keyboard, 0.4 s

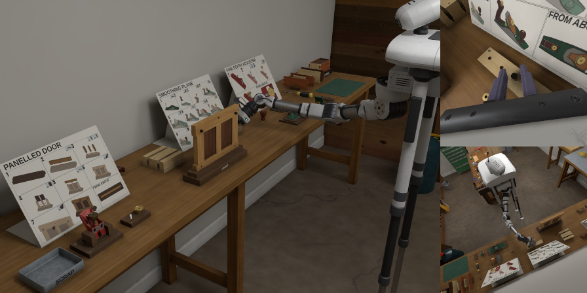R 26 883 2218, -79 58 -23, -27 1 96, 24. Base. Camera 931, 0 41 91, 100 0 0

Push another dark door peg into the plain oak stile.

> r1 x24
